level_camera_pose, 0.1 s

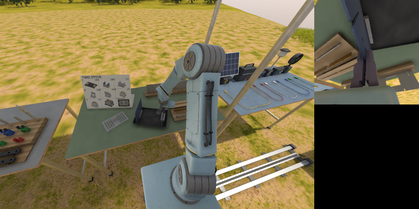R 45 592 515, 1 100 8, -99 0 16, 3. Base. Camera 743, 0 72 69, 100 0 0
R511648379501600508401500516003 B500500500

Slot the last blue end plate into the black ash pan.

R512649380500600503401499516000
